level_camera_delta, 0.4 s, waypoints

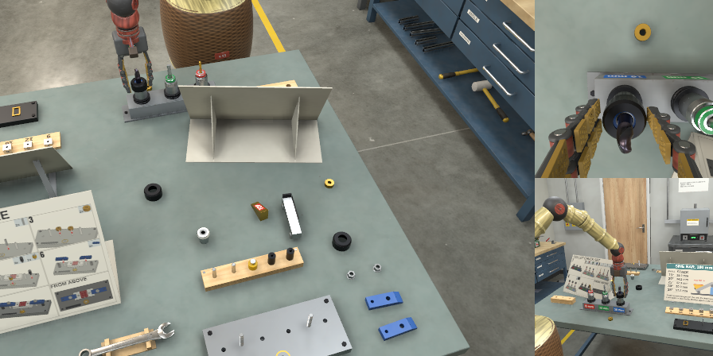R -370 1021 1245, 0 100 -1, 94 1 35, 56. Base. Camera 1146, 3 76 64, 100 -4 0

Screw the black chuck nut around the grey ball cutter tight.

R500500500500390501500 B500499500
